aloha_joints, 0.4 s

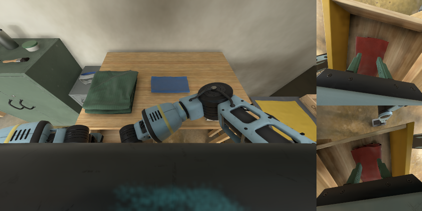R joints 92 -7 -112 100 71 -73 21, 247 97 773, -7 0 -100, -100 -1 7, 45. L joints 80 69 -106 134 53 -69 -16, 245 287 769, -8 -1 -100, 100 1 -8, 45. Torso joints 453. Base. Head 0 57. Camera 156 0 1354, 54 0 -84, 0 -100 0
[1.392, 1.205, -1.842, 2.347, 0.926, -1.211, -0.276, 0.41, 1.598, -0.121, -1.954, 1.739, 1.237, -1.281, 0.375, 0.41, 0.453, 0.000, 0.000, 0.000, 0.001, 1.001]

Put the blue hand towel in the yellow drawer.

[1.534, 1.174, -1.785, 2.402, 1.097, -1.324, -0.261, 0.41, 1.697, -0.049, -1.865, 1.831, 1.323, -1.351, 0.355, 0.41, 0.452, 0.000, 0.000, 0.000, 0.001, 1.001]
